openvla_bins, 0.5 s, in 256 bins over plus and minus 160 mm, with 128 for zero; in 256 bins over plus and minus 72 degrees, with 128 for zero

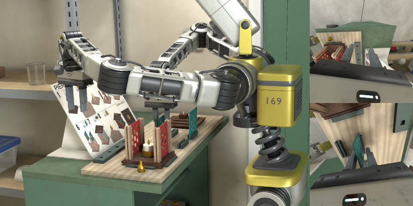R 26 84 1847, 4 97 23, -93 -5 37, 28. L -245 12 1605, 4 97 23, -80 -11 59, 45. Base. Camera 1440, -4 -97 -23

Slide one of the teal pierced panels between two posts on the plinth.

128 131 129 128 128 128 0 128 128 128 128 128 128 103 128 128 128
